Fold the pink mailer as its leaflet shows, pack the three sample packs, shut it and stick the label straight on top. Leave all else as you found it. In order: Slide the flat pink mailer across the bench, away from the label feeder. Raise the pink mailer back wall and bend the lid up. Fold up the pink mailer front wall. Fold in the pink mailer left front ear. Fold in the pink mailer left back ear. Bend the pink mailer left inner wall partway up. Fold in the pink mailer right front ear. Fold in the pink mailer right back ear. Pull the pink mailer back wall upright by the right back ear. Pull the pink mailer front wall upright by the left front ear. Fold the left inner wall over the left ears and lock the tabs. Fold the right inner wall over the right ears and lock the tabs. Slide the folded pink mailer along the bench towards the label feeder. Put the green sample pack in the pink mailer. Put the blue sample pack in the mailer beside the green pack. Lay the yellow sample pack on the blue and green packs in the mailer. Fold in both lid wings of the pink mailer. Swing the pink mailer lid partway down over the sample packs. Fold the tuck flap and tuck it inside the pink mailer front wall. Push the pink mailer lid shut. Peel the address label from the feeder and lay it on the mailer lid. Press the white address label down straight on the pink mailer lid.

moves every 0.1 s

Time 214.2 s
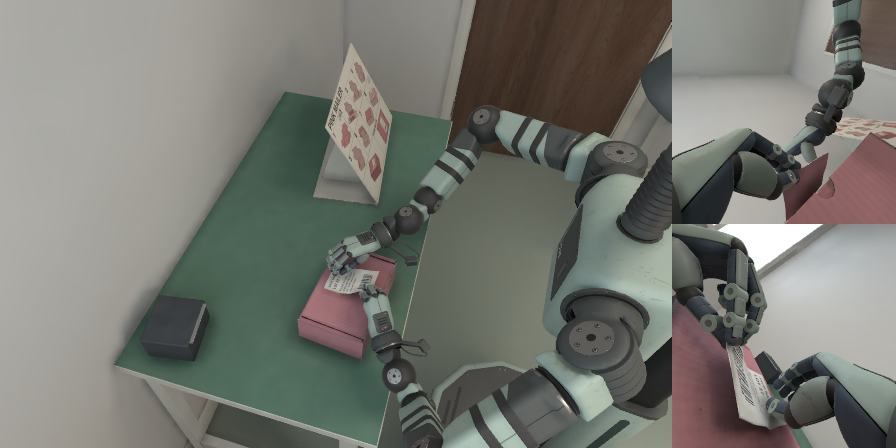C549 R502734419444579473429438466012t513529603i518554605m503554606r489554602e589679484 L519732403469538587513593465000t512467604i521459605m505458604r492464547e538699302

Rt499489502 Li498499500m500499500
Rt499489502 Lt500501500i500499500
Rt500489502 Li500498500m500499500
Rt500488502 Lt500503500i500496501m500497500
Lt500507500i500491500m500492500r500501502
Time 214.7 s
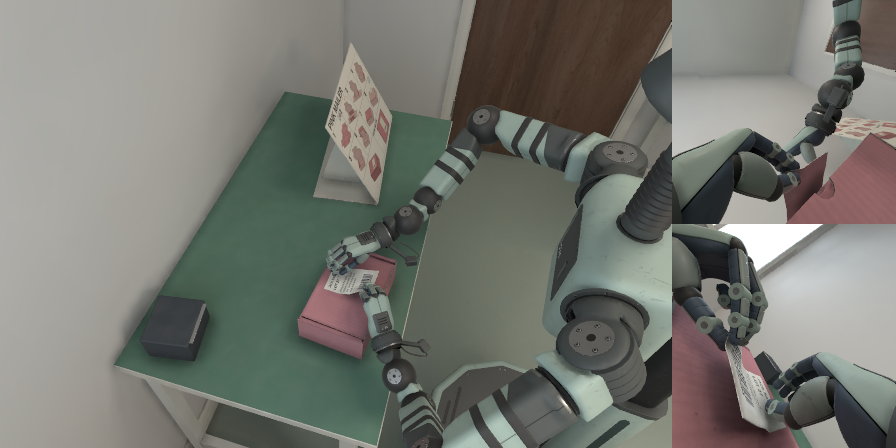C549 R502734419444578473429438466013t513528604i518554605m503554606r489554602e589679484 L519732403469538587513593465000t512469604i519456606m506456605r492464547e538699302

Rt500487502 Lt501510500i500488501m500491500r500502505
Lt501510500i500491500r500502506
Rt499486502 Lt501508500i500496499m500496500r500501505
Li500500499r500500504
Rt499486502
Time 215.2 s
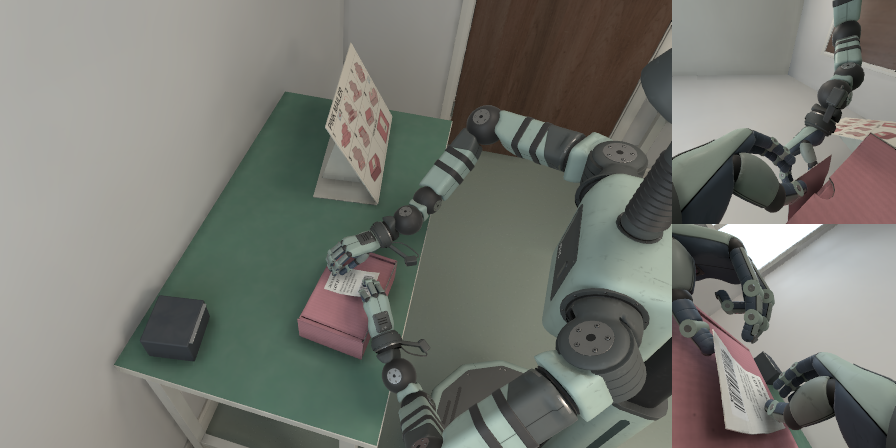C549 R502734419444578473429438466014t513527604i518554605m503554606r489554602e589679484 L519732403469538587513593465021t514481604i519447605m505447605r492466554e538699302

R502505501t499485502 Lt499501500
R502506501 L501500499t499500500
L502500497t498499500
Rt499485502 L505499496t499498500
Rt499484502 L507499493t500497500
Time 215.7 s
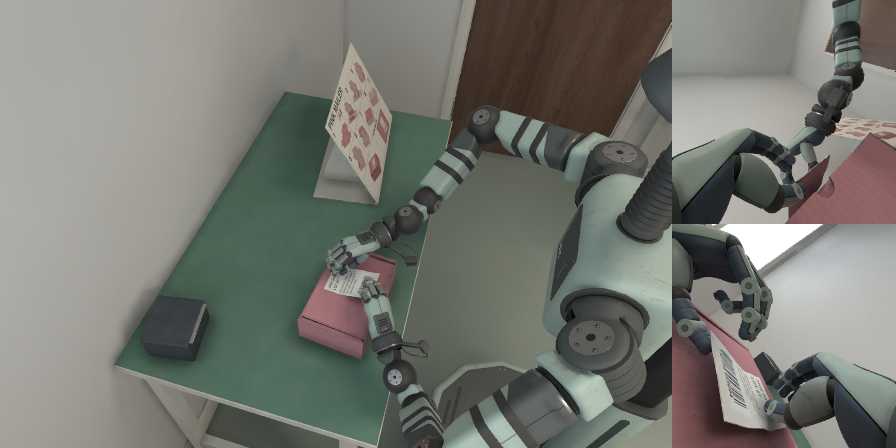C549 R502734418444578473429438466015t513527604i518554605m503554606r489554602e589679484 L519732403469538587513593465022t511481604i520447605m505447605r492466555e539699302

L509499491t501496500
Rt497484502 L510500489t502496500e506500490
Rt496484502 L508500490t501497500
Rt496484502 L506500493t501497500
L505500496
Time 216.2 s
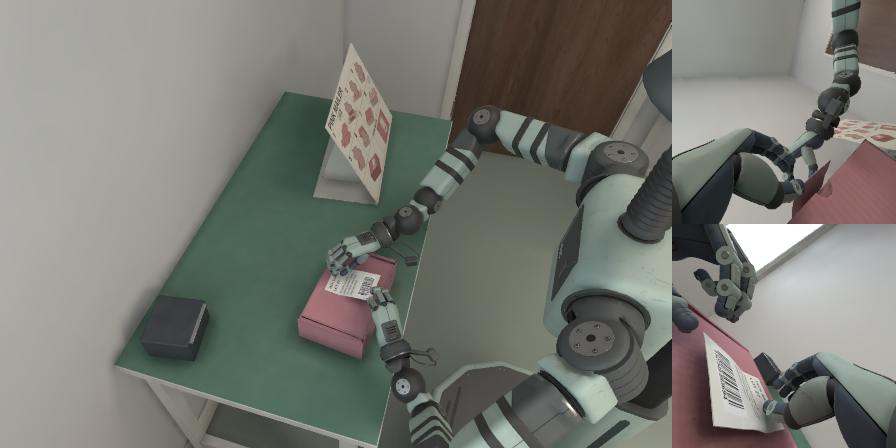C549 R502734418444578473429438466016t514526605i518554605m503554606r489554602e589679484 L523732398469538587513593465017t512477604i520447605m505447605r492466555e541699297

Rt496484501 L503500498
Rt495484501
hold
hold
hold
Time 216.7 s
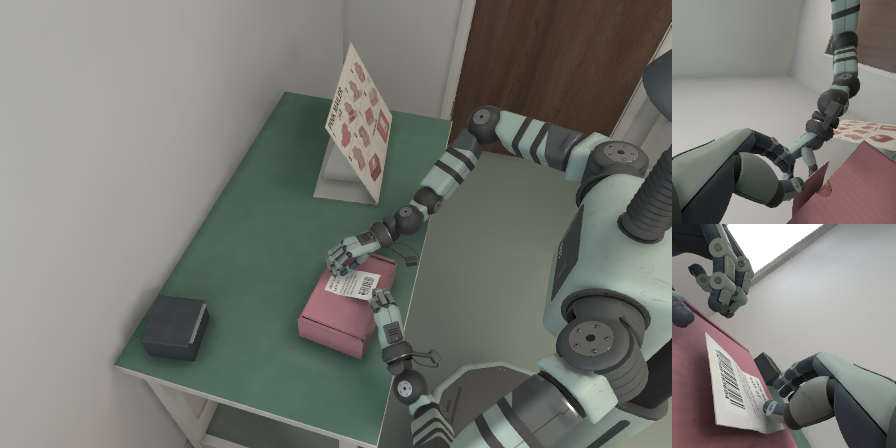C549 R502734418444578473429438466016t514526604i518554605m503554606r489554602e589679484 L524732397469538587513593465016t513475604i520447605m505447605r492466555e541699297

Rt495483501
hold
Rt494483501 L500500502
hold
hold
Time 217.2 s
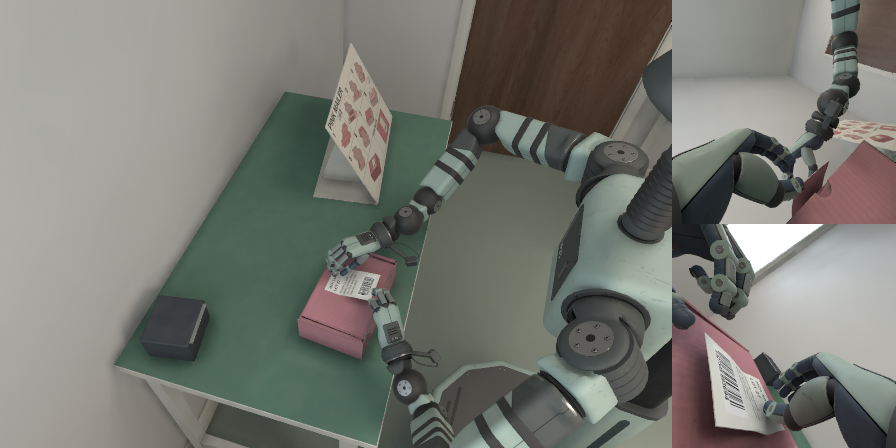C549 R502734418444578473429438466016t513525604i518554605m503554606r489554602e589679484 L524732398469538587513593465016t513475604i520447605m505447605r492466555e541699297

hold
L501498498499500498500
L502495495498500495500
L503491489496500494500
R503507503t494484501 L503488483493499495500
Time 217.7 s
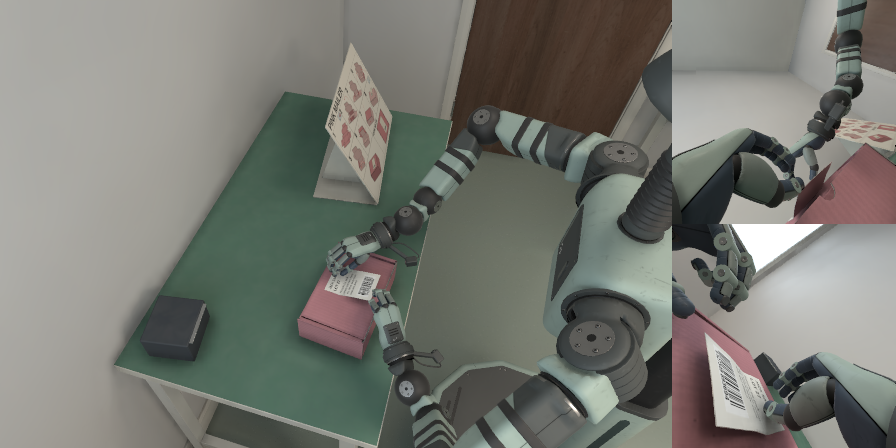C549 R502734418444578472429438466016t513525604i518554605m503554606r489554602e589679484 L524730395471542586518591462016t513475604i520447605m505447605r492466555e541695293

R511507502 L503484477490498497500
R520506500t494484502 L504481472488497497500
R529506497 L501478470486496497500
R534505493t499483502e512508508 L497477470485496497500
R532506489t502483502 L494480473487496497500
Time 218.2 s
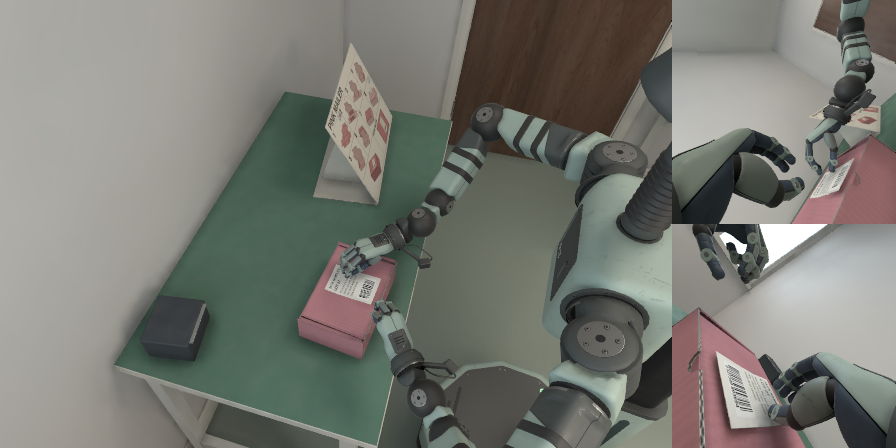C549 R511734416444578473429438466015t506526604i518554605m503554606r489554602e593679487 L524721380469562573526579444016t513475604i520447605m505447605r492466555e552677274

R527506486t504483502 L493484478489497497500
R517506481t506484502 L495492488
R508506477t508485502 L498497496
R497506475500500499500t510486502 L500500500499500500500
R488506477t511487501
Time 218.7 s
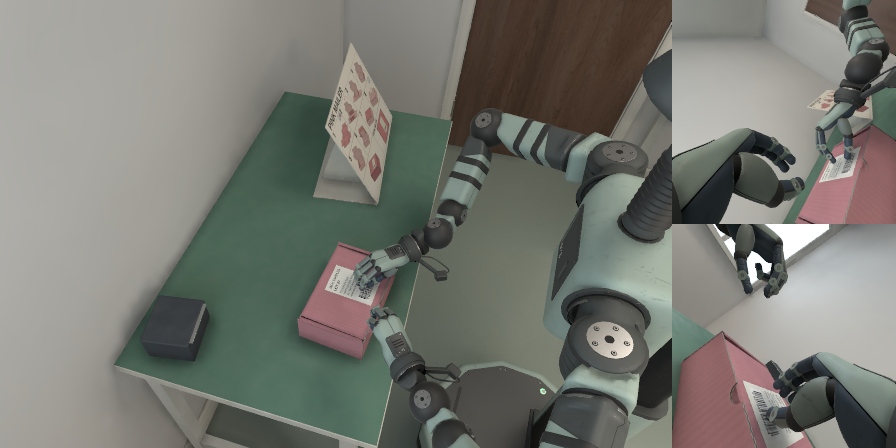C549 R517734407444578474429438467019t507523605i518554605m503554606r489554602e591682484 L522717374469569565530572437016t513475604i520447605m505447605r492466555e560671268

R479507488t511488501
R471507500t509489501
R467506510t505490501e491500491
R466506515t500491501e494502493
R472506516t496492501
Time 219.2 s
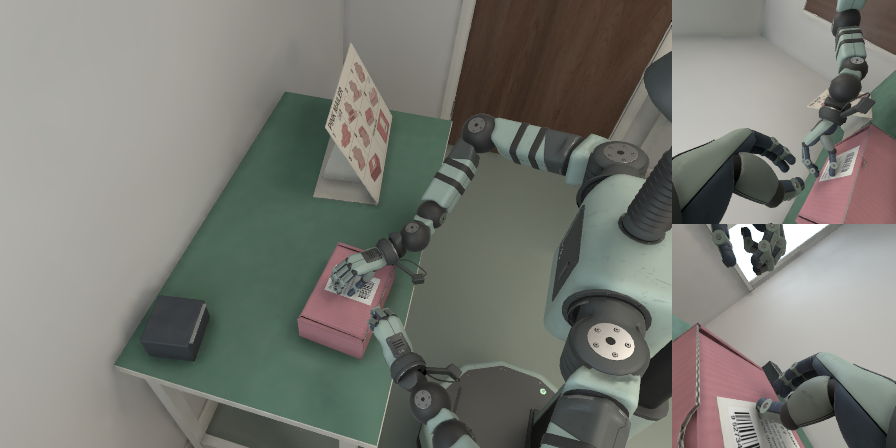C549 R503734406444578473429438466019t522522604i518554605m503554606r489554602e585681479 L522717374469570565530572437016t513475604i520447605m505447605r492466555e560672268

R481504516t493492502
R490498514t492492502
R496490512t490493502
R500484509
R501481506t494501499
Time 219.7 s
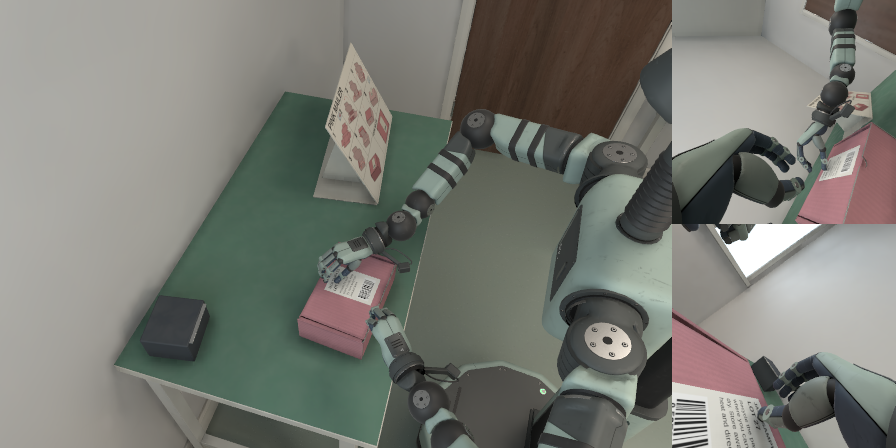C549 R497730412445579474429439466025t513517606i518554605m503554606r489554602e585677480 L522717374469570565530572437016t513475604i520447605m505447605r492466555e560672268

R502487503t499507498
R502494501t500508498
Rt501506499
hold
R502499502t500499500i500503500m500503499r500502500 Lt500503500i500497500m500497500
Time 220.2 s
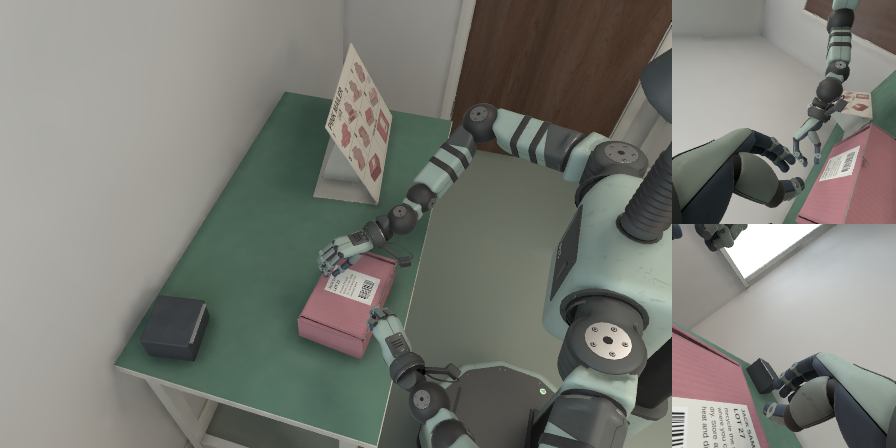C549 R497727413444579474429438466017t512524604i518554605m503554606r489554602e585675481 L522717374469570565530572437016t513475604i520447605m505447605r492466555e560672268

R509495507t500494500i500506500m500506499r500506500 L502498498t500506500i500493500m500493500
R518490514t500491500i500509500m500509500r500509500 L503496494t500509500i500490500m500490500
R527485521t500489500i500511500m500511500r500510500 L505494492t500511500i500489500m500489500
R533483526t500488500i500511500m500512500r500511500e531489526 L506494490t500512500i500489500m500489500
R537480530t500488500i500511500m500512500r500511500e540489529 L505494489t500512500i500489500m500489500
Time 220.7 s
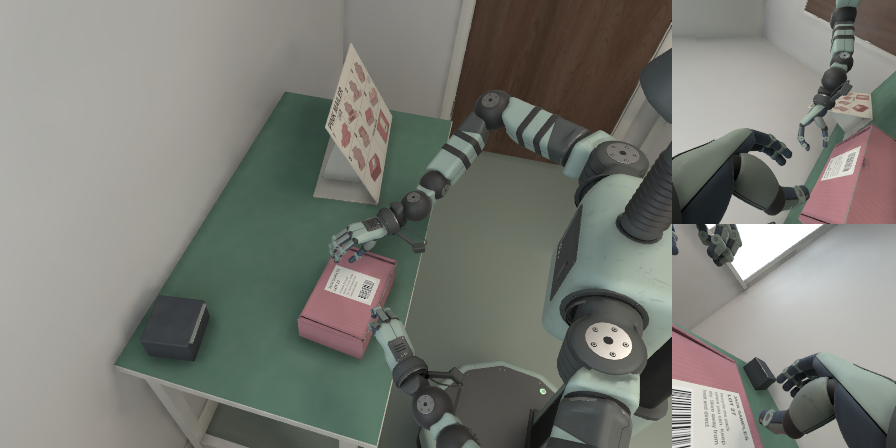C549 R507722421444579474429438466040t512513604i518566605m503566605r489566602e595671490 L523716371469570565530572437040t512487604i520434605m505434605r492466555e565670265

R539480532t500490500i500510500m500510500r500510500 L504494489t500510500i500491500m500491500
R537480530 L504495491
R534482527 L503496493i500497500
R527485522
R520490516
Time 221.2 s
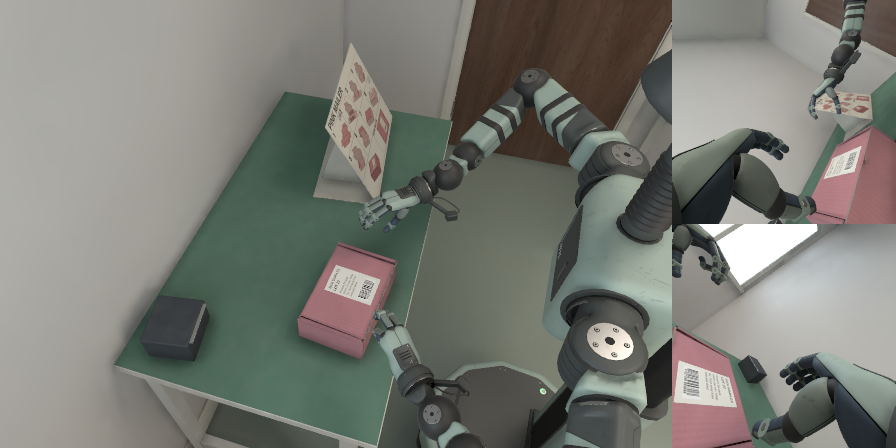C549 R525712435444579474429438466060t512504604i518576605m503576605r489576602e618664501 L524713367469569565530572437059t512497604i520425605m505425605r492466555e572670262

R510494508 L500500500
R504498503
hold
hold
hold
hold
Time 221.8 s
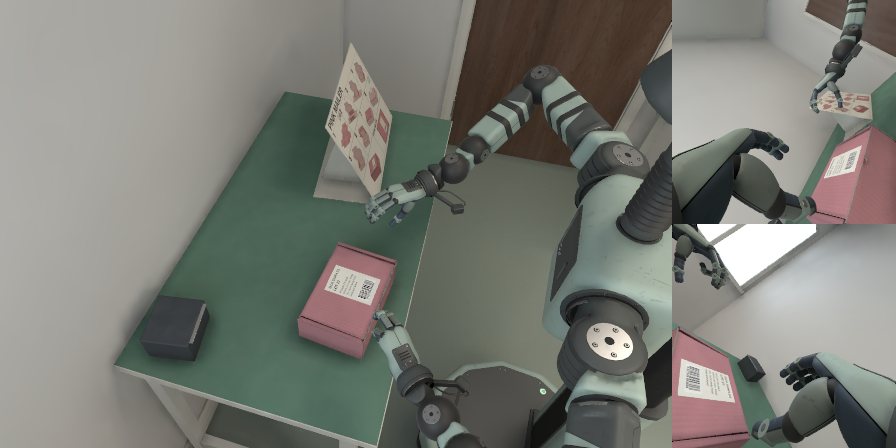C549 R528711438444579474429438466060t512503604i518576605m503576605r489576602e622664502 L524714367469570565530572437059t512497604i520425605m505425605r492466555e572670262

L502499499
hold
hold
hold
hold
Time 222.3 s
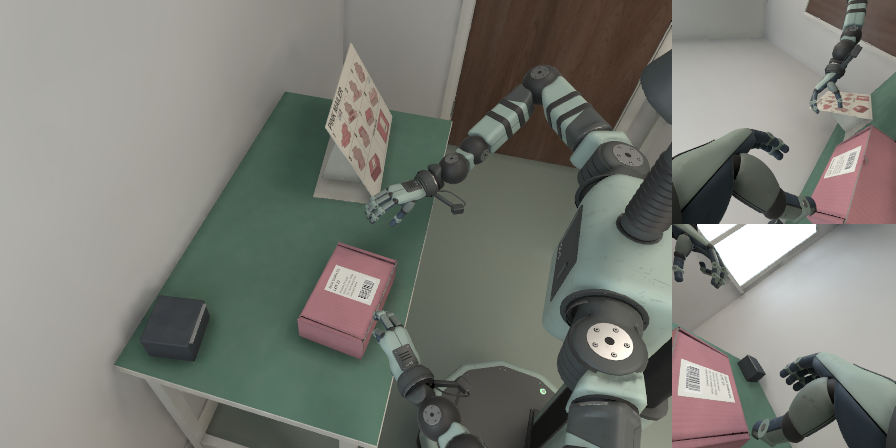C549 R528711438444579474429438466060t512503604i518576605m503576605r489576602e622664502 L524713366469570565530572437059t512497604i520425605m505425605r492466555e572670262

hold
hold
hold
hold
hold
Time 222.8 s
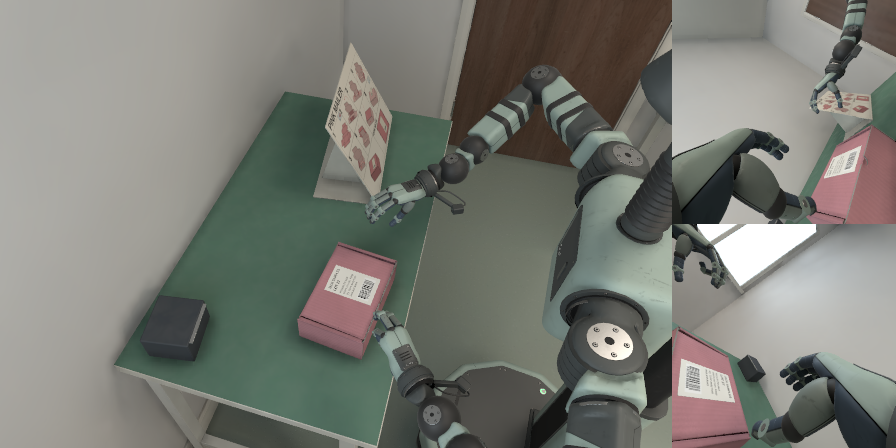C549 R528711438444579474429438466060t512503604i518576605m503576605r489576602e622664502 L524713366469570565530572437059t512497604i520425605m505425605r492466555e572670262

done
